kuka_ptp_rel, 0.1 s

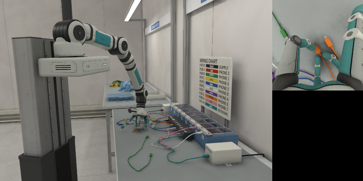R joints -73 92 55 -10 54 -14, 245 482 859, 3 -39 -92, -7 92 -39, 29, tips 0 -23 132, 111 -36 131, 14 17 132, -13 18 132, -112 -36 130. Torso joints 995. Base. Camera 636 -948 1366, -27 95 -16, 96 27 -3

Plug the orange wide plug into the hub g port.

PTP_REL {A1 -0.01, A2 0.03, A3 -0.07, A4 0.01, A5 0.05, A6 0.00}
GRIP(30.0)
